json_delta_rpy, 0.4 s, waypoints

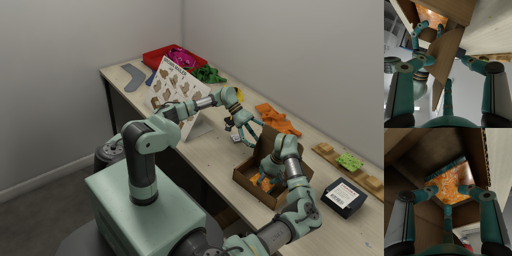R 610 6 49, 2 20 -98, -53 83 15, 46, tips 0 -30 146, 27 15 147, -27 16 146. L 664 109 165, 7 -84 -54, 61 46 -64, 61, tips 0 38 147, 32 -20 146, -34 -19 147. Base. Camera -175 -395 984, 52 57 -63, 76 -65 3

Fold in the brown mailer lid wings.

{"right": {"position": {"x": -0.8, "y": -0.6, "z": -8.1}, "rotation": {"roll": 0.6, "pitch": 0.8, "yaw": 0.0}, "grip": 0.36, "thumb": {"thumb_x": 0.0, "thumb_y": -8.3, "thumb_z": 2.7}, "index": {"index_x": 0.4, "index_y": 0.5, "index_z": 0.1}, "middle": {"middle_x": 0.7, "middle_y": -0.2, "middle_z": 0.2}}, "left": {"position": {"x": 6.2, "y": -31.2, "z": -1.9}, "rotation": {"roll": -4.7, "pitch": 4.5, "yaw": 2.4}, "grip": 0.45, "thumb": {"thumb_x": 0.0, "thumb_y": 0.2, "thumb_z": 0.1}, "index": {"index_x": 1.0, "index_y": -4.6, "index_z": 1.0}, "middle": {"middle_x": -0.2, "middle_y": -0.2, "middle_z": 0.0}}, "base": {"forward": 0.0, "left": 0.1, "turn_left": 0.0}}
